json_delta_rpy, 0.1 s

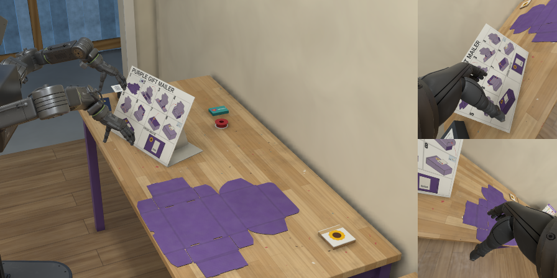R 493 16 996, 0 0 -100, 100 0 0, 81, tips 13 -10 103, 18 89 104, 3 90 105, -11 90 102, -24 88 86. L 416 391 1025, 6 -5 -100, -100 -4 -6, 81, tips 13 10 103, 18 -89 104, 3 -90 105, -11 -90 102, -24 -88 86. Base. Camera 845 -1916 2118, -1 87 -50, 100 1 0

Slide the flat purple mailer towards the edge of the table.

{"left": {"position": {"x": 8.9, "y": -13.2, "z": -3.2}, "rotation": {"roll": -0.1, "pitch": -0.8, "yaw": -0.4}}}
